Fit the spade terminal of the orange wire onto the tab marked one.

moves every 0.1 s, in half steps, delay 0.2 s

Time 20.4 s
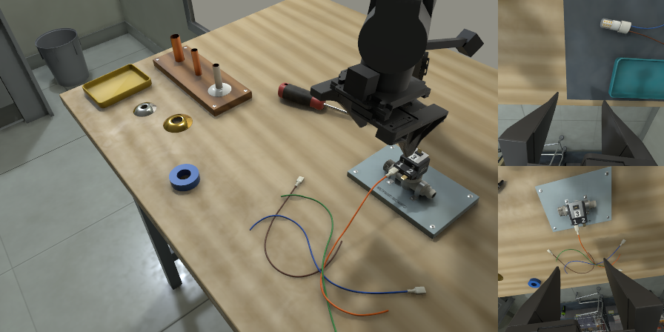C544 R538595359486599492557501418075 L557607257501600501546501411075

hold
hold
hold
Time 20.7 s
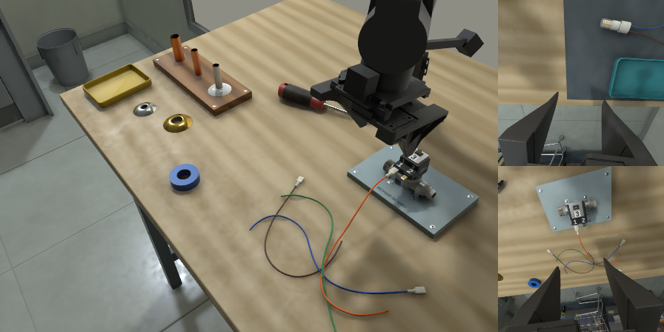C544 R538595359486599492557501418075 L557607257501600501546501411075

done
